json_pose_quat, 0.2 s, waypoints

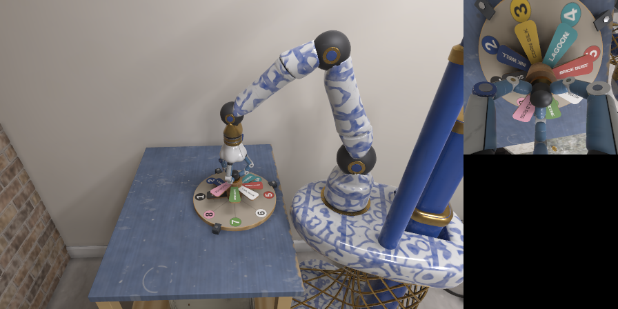R 441 43 108, 0 0 -100, -88 47 0, 32, tips 0 -24 132, 21 12 132, -21 12 133. Base. Camera 174 814 784, 27 -77 -58, -95 -32 -2
{"arm": {"position": [0.441, 0.043, 0.108], "rotation": [0.001, 0.515, -0.857, -0.001], "gripper": 0.032, "thumb": [0.000, -0.024, 0.132], "index": [0.021, 0.012, 0.132], "middle": [-0.021, 0.012, 0.133]}, "base": [0.000, 0.000, 0.000]}

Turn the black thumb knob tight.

{"arm": {"position": [0.440, 0.042, 0.108], "rotation": [0.000, 0.102, -0.995, -0.002], "gripper": 0.011, "thumb": [0.000, -0.014, 0.127], "index": [0.008, 0.004, 0.124], "middle": [-0.007, 0.004, 0.124]}, "base": [0.000, 0.000, 0.001]}
